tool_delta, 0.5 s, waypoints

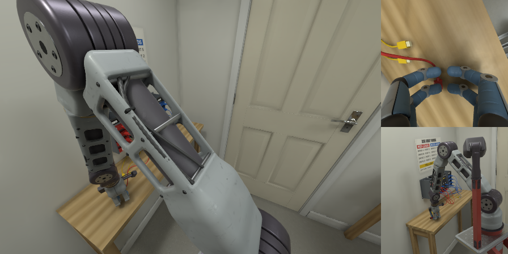R -319 583 381, -12 95 27, 55 29 -78, 10, tips 18 -13 130, 18 13 131, -18 12 131, -18 -13 131. Base. Camera 1414, 0 51 86, 100 0 0

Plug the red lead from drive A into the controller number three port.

R500493503500500500499t500500500i500500500m500501500r500500500
